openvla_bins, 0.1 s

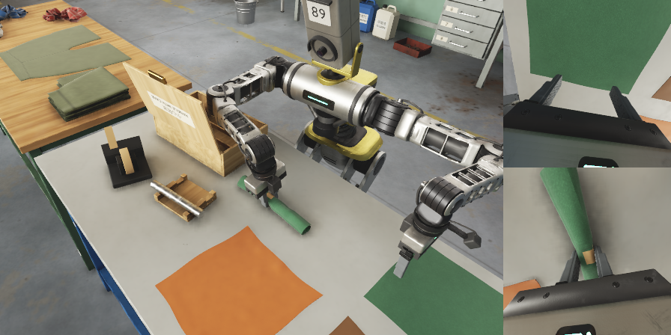R 52 91 1056, 15 65 74, 73 -58 36, 27. L 369 213 847, 0 76 66, -75 43 -50, 90. Base. Camera 780, 0 -76 -66

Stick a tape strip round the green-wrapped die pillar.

128 129 129 128 128 128 61 128 128 128 128 128 128 208 128 128 128
